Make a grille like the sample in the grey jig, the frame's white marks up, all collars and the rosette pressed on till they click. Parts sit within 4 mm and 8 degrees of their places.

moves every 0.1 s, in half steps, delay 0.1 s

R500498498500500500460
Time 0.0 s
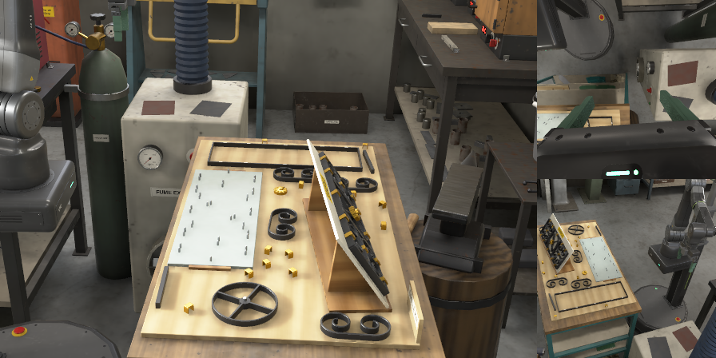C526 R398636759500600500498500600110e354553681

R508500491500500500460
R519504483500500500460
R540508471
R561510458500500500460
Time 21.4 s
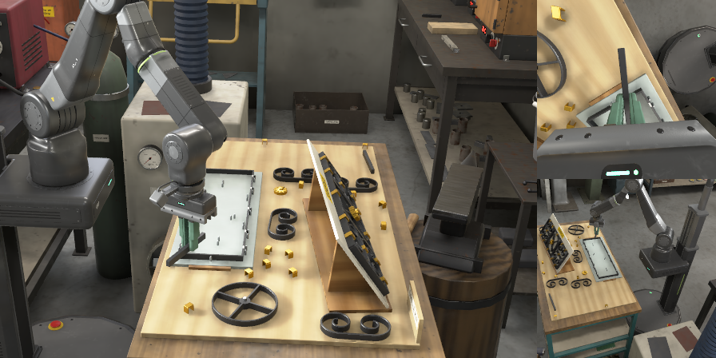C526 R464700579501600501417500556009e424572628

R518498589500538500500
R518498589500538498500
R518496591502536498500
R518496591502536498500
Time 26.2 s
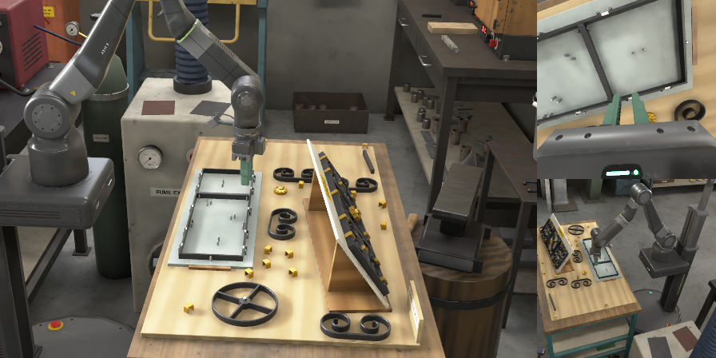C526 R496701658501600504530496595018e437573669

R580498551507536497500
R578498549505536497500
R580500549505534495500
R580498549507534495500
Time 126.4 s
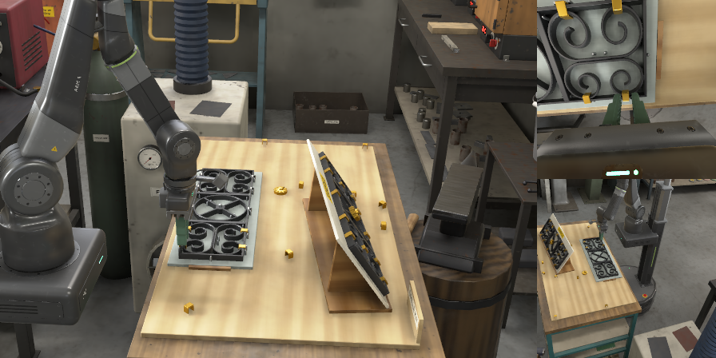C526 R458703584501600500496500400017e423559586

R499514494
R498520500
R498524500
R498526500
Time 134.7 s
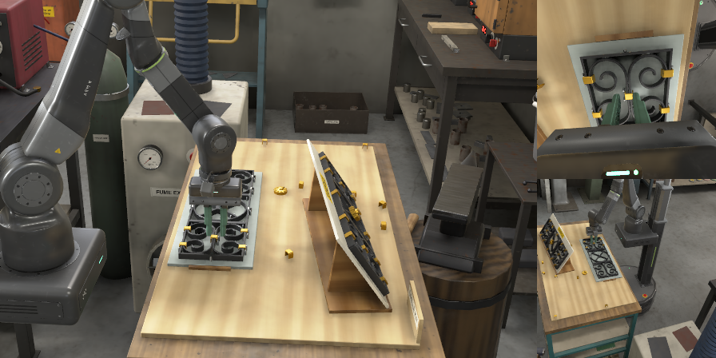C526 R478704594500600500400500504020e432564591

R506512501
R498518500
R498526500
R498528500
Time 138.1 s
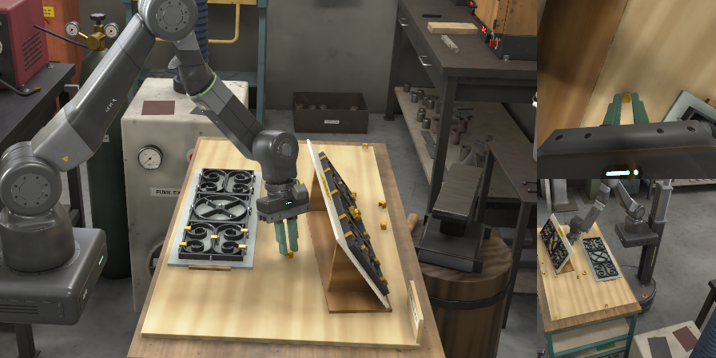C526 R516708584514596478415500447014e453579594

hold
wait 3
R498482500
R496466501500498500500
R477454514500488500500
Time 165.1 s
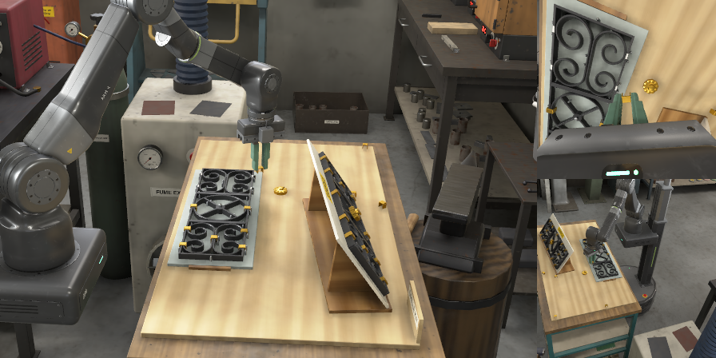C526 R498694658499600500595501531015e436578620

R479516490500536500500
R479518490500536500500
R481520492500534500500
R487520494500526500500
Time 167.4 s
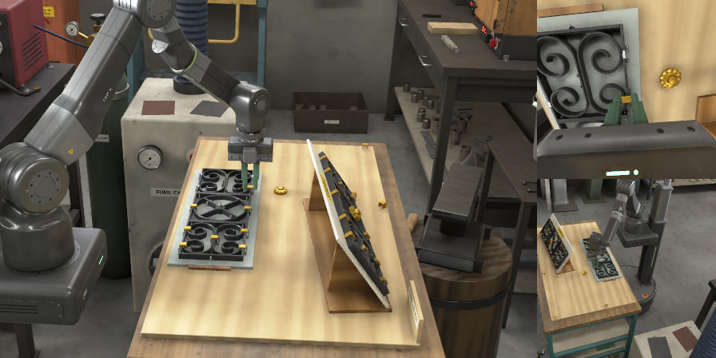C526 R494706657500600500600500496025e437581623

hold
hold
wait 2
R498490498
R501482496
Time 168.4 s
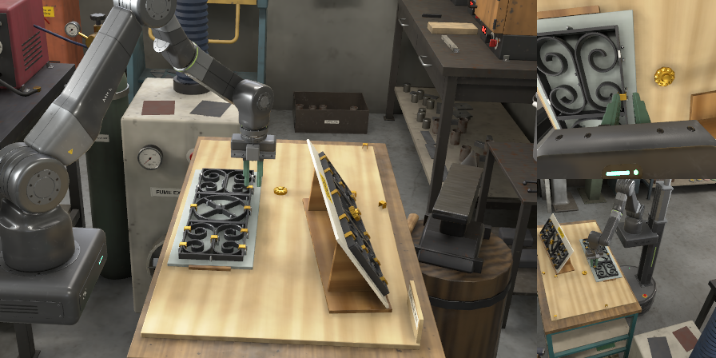C526 R497704656500600500600500496020e439581623

R498518498
R496526497
R496528497
hold
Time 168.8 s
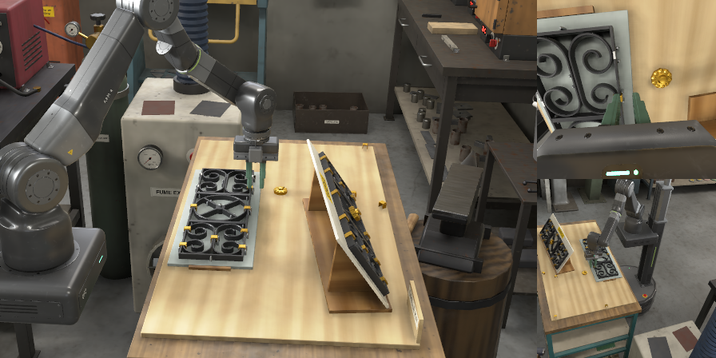C526 R497705656500600501600500496020e439582623

hold
R496508497
R498490498500502500500
R509456496502504500500
R523422494502506498503
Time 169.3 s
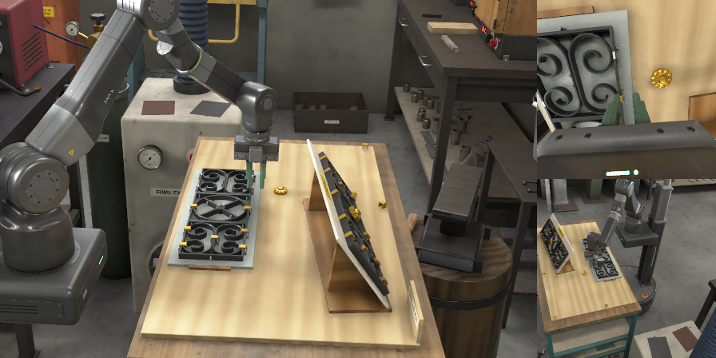C526 R497703656499600501600501495020e438580621

R538406491504510499500
R545406490504514499500
R548406491504514499500
R550406493504514499500
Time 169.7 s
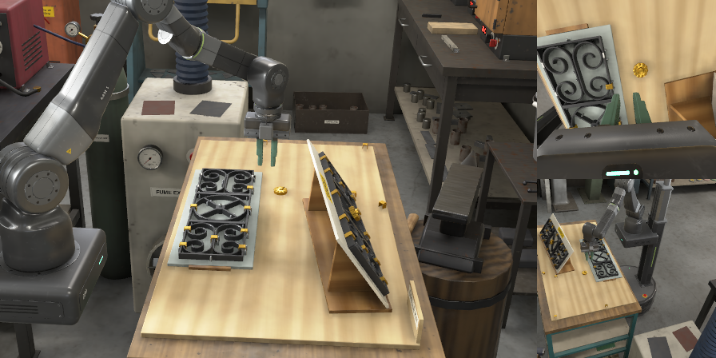C526 R506683655500600504599500487023e437575614

R550406491506514499500
R553412489506514499500
R565428488506516499500
R577450488506520499500
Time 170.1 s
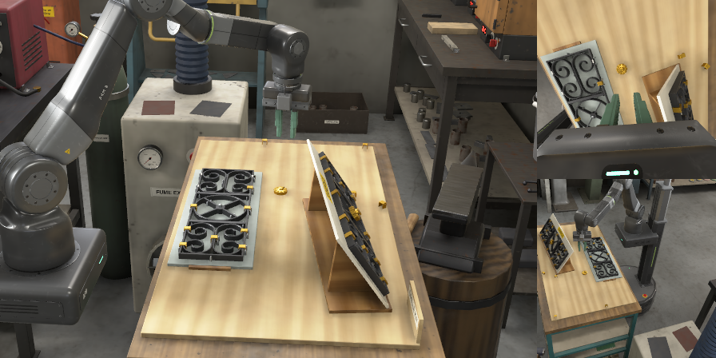C526 R521662653502600509597501474023e440575610

R590480486507524497500
R597506483509526496500
R593532482509526496500
R586552483507524495500
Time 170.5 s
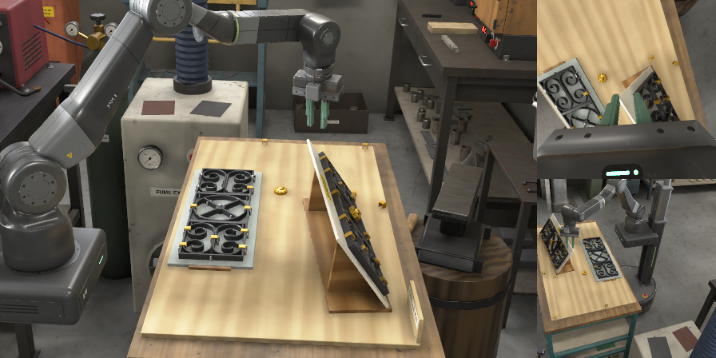C526 R539661650505599513591501458023e452585610

R577568488507522495500
R571576489507520495500
R570578486507518493500
R567580488505518493500
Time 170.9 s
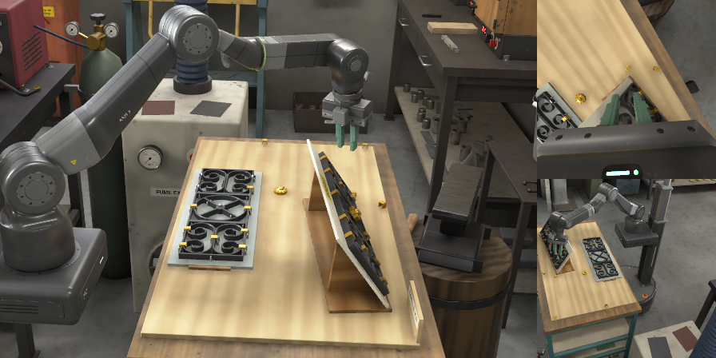C526 R556677647510598517583501444023e465600611

R565580488505518495500
R565580488505518495500
R557574488505516495500
R545566490505512495500
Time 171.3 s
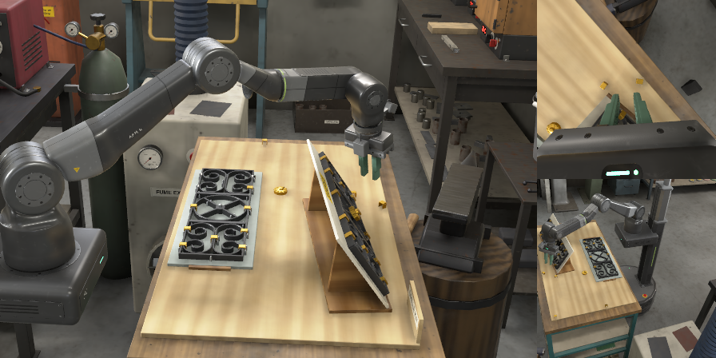C526 R571695645516597518575501433023e475618611

R527548495503508496500
R511532498
R500514498
R498504498
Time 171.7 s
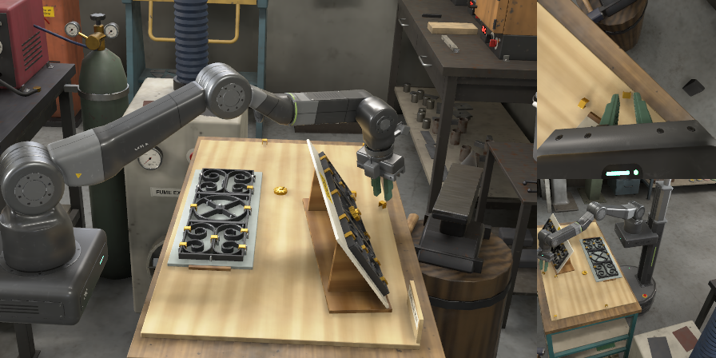C526 R577705644518597519571501430023e478625612

hold
hold
hold
R498506500500498500500
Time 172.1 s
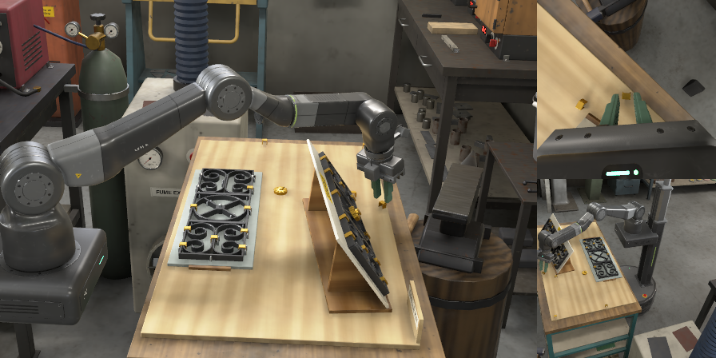C526 R577705644518596519571500430023e478626612

R498514502500496500500
R498514502
R498508500
R496504497
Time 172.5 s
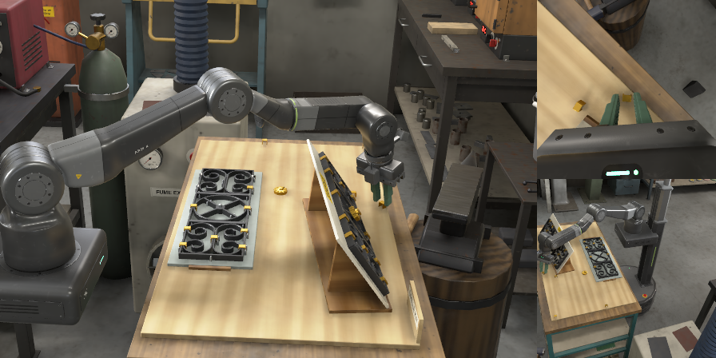C526 R577708644518597519573500431023e479628612

hold
R498498498
R498498498500500500484
hold
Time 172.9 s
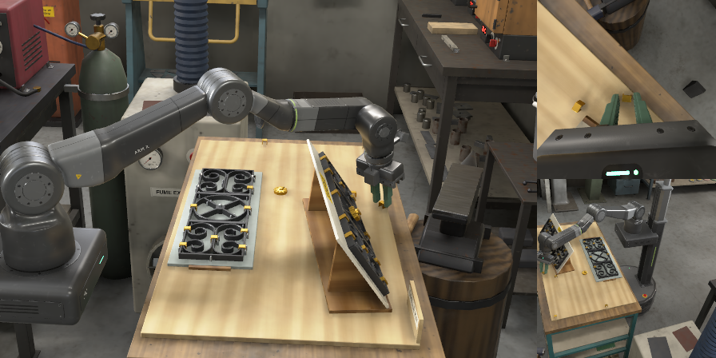C526 R577708644518597519573500431023e479628612

hold
hold
hold
hold
hold
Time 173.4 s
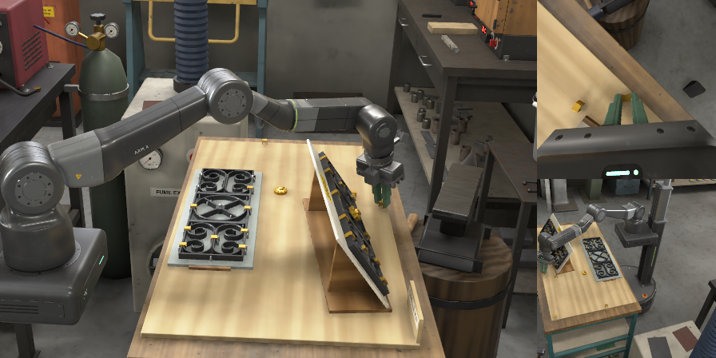C526 R577708644518597519573500431015e479628612

hold
R498482500
R496462499
R483436503500496498500
R468420508500492500500
R448414515500488500500
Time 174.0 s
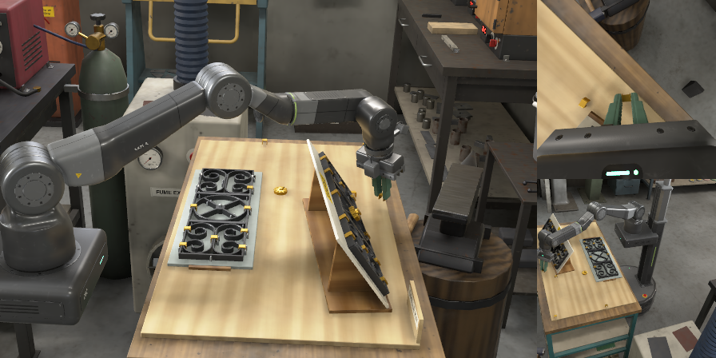C526 R575699645518596520574500433015e475618612

R433420520500484500500
R425424523500482500500
R420428526500480502500
R416432527500480502500
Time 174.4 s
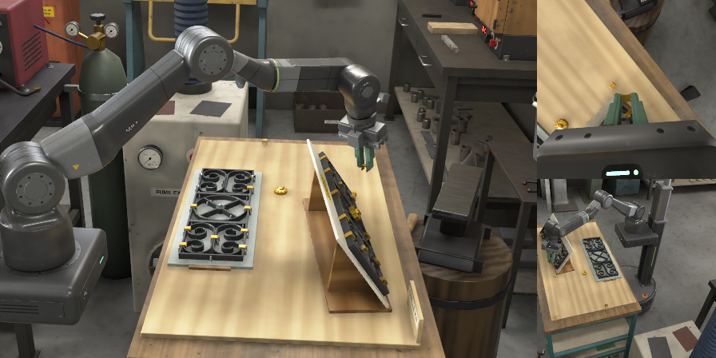C526 R558680651515596522583500444015e463598612

R413436529500480502500
R409442528500478500500
R409452528500476500500
R409478530500478502500
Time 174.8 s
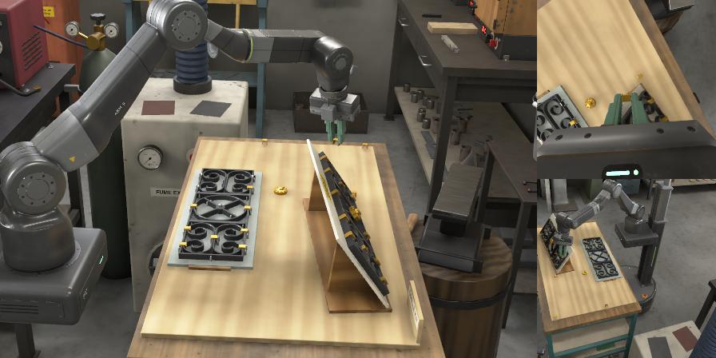C526 R541668657512596524590500456015e449583611

R409508530500478502500
R409536530502478502500
R412550527502478500500
R416560527500480500500
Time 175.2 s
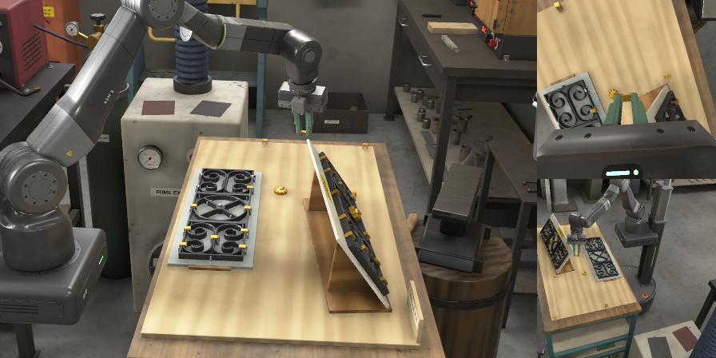C526 R522672664507596526596501472015e440577613

R418564526500480500500
R420568524500480500500
R425570523500482500500
R433568520502484500500
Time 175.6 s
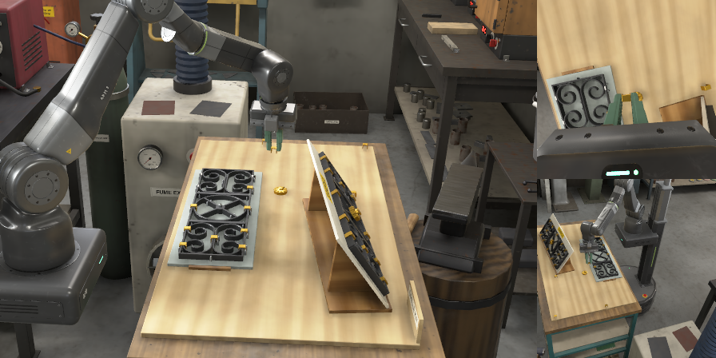C526 R504687670503596526599500487015e436577618

R444562516502486502500
R466546508500492502500
R483530505500496500500
R492514501
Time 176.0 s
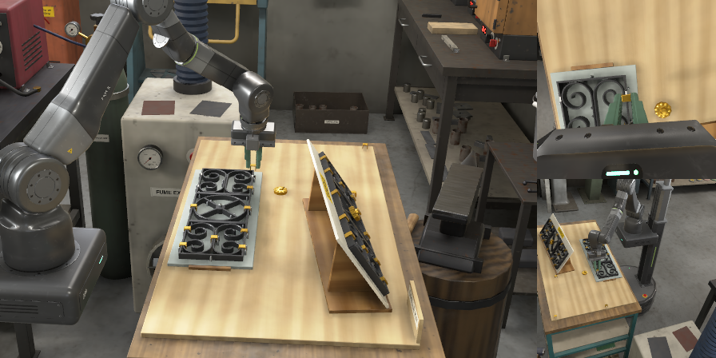C526 R495700673500596527600501496015e436580622

R496504497
hold
hold
hold
R500506498
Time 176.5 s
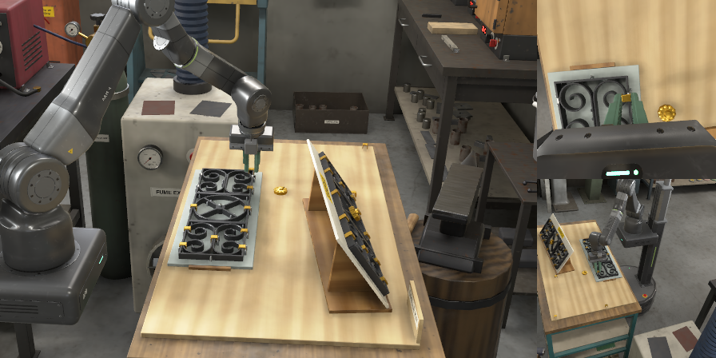C526 R494701674500596527600501496015e436580623

R500514500498500498500
R500514500
R498510500
R498512498
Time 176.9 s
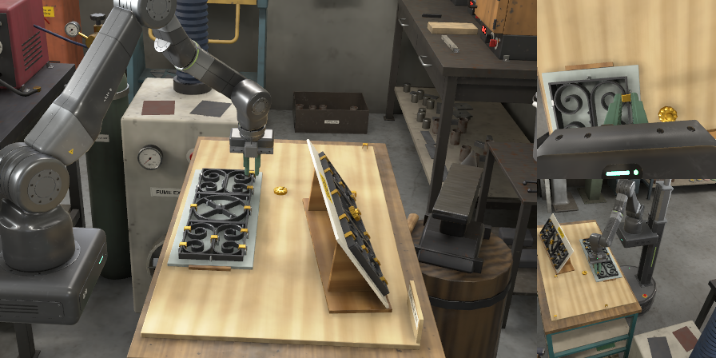C526 R494704674501597526600500496015e437582624

R496512497
hold
hold
R498502498500500502510
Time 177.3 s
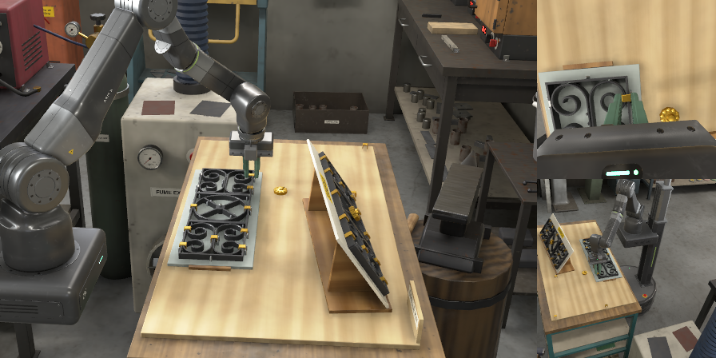C526 R494705674501597526600500496015e438582624

R498502498500500502506
hold
hold
hold
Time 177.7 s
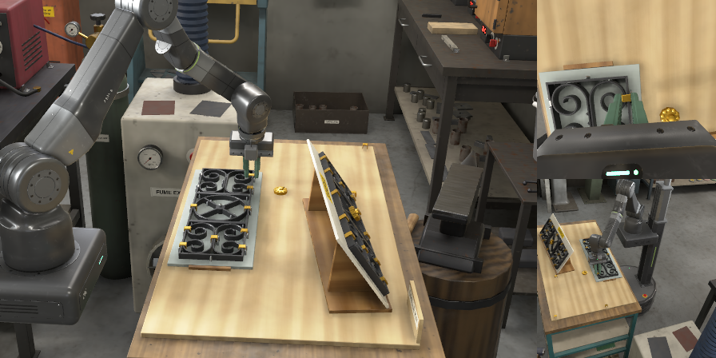C526 R494706674500597526600501496021e438582624

hold
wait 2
R500492498
R500486500498500500500
R498486500486500499500
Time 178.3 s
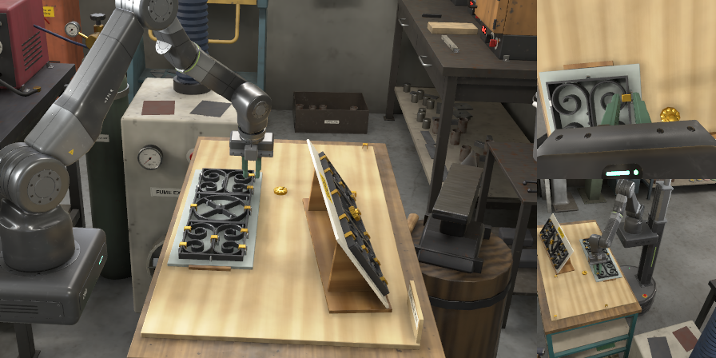C526 R494705674500597526600501496021e438582624

R496494499474500499500
R498496500467500500500
R500496498469500501500
R513498498482500501500
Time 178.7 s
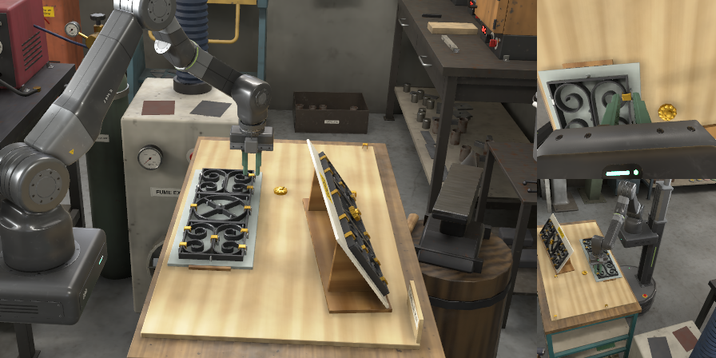C526 R494703674500600506600500496021e436585630

R523502498
R517506497
R505512497
R498518498
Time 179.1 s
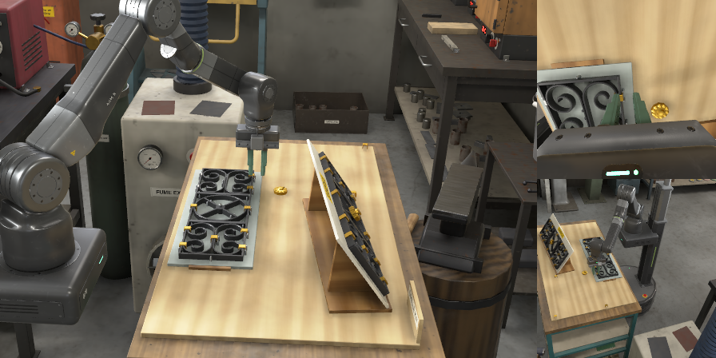C526 R498705674499600501600501496021e439588631

R498526498
R498528498
hold
hold
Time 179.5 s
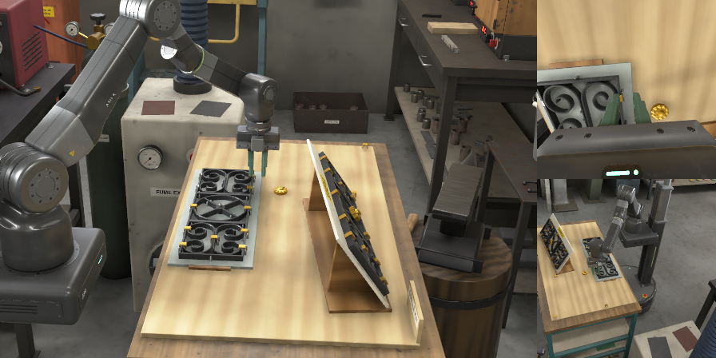C526 R498705674499600501600501496021e439589632

R498512498
R497494495
R500470480
R502448458500500498503
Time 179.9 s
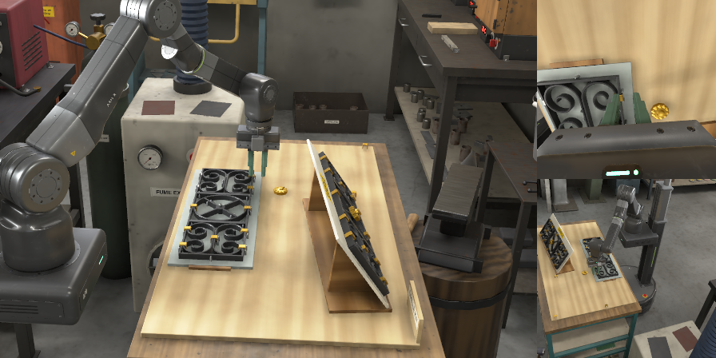C526 R498703672499600501600501496021e438587630

R503454427
R505476407
R508490400
R508494400
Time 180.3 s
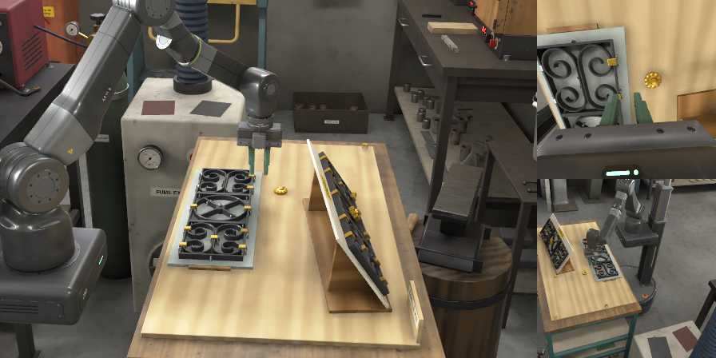C526 R499696654500600501600501496024e437578619

R507494398
R507494398
R507494398
R506496399
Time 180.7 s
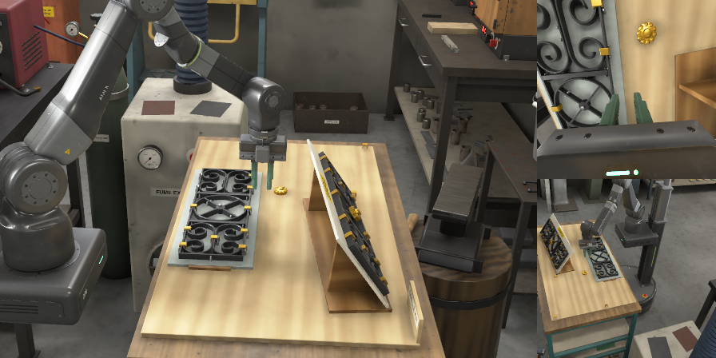C526 R502695629499600502600501496024e438573607

R506496399
R506496399
R504494409
R504496423
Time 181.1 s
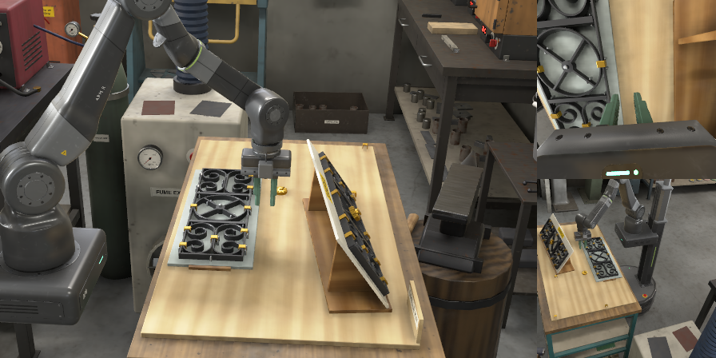C526 R503695610499600502600501496024e440570597

R502496445498500500500
R502498468
R501498486
hold
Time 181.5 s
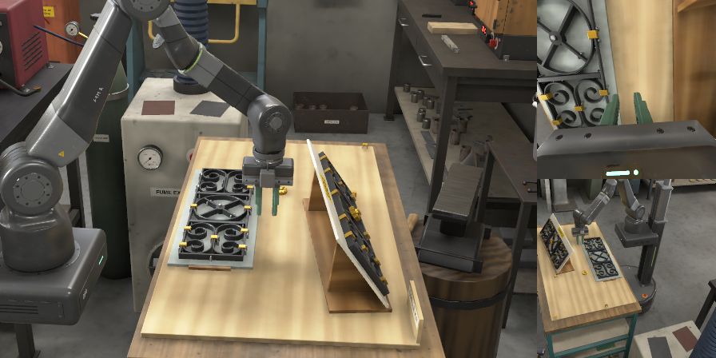C526 R504695602499600501600501496024e440569593

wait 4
R498500500
hold
hold
hold
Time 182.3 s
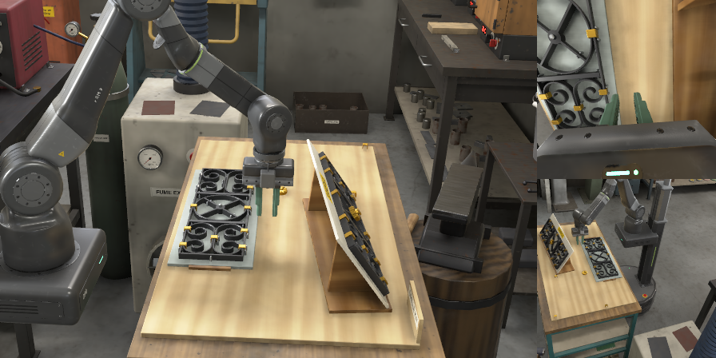C526 R504695602499600501600501496024e440569593

B498503500
B493513500
B487526500
B480538500
B476546500
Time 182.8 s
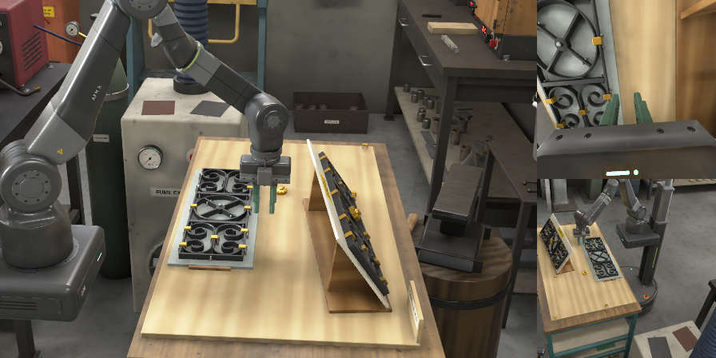C526 R500695610499600501600501496024e435569604

B474550500
B474549500
B477544500
B481536500
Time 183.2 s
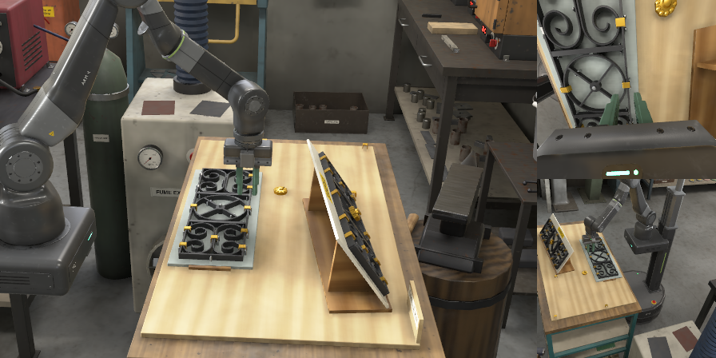C526 R489695635500600500600500496024e425569625

B487525500
B494512500
B499507500
B500514500
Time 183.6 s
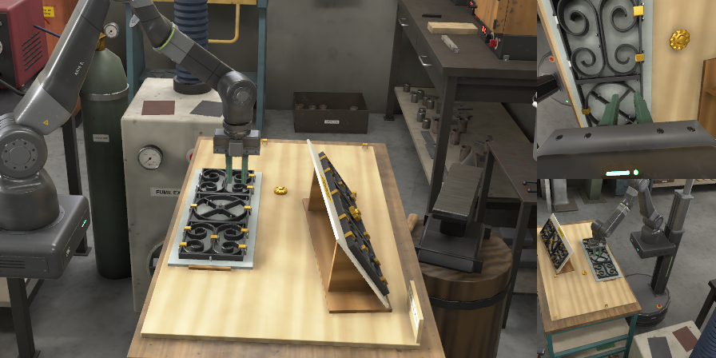C526 R486695642500600501600500496024e422569633

B500528500
B499542500
B499551500
B499557500
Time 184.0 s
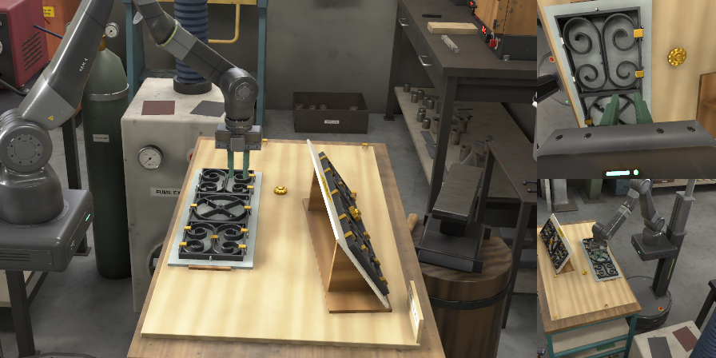C526 R486695655499600501600501496024e423569650

B499560500
B498561500
B498558500
B499553500
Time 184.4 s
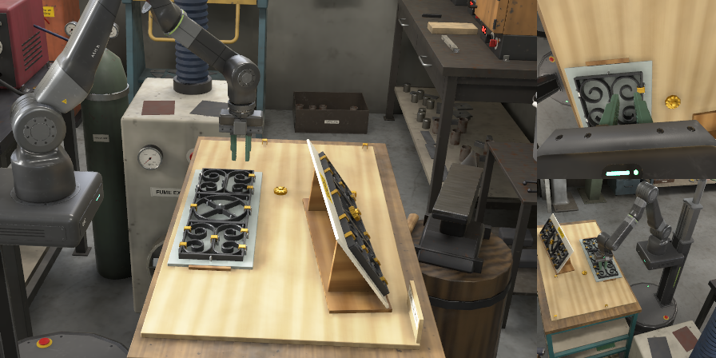C526 R487695682499600501600501496024e423569676

B499545500
B499534500
B500521500
B500508500
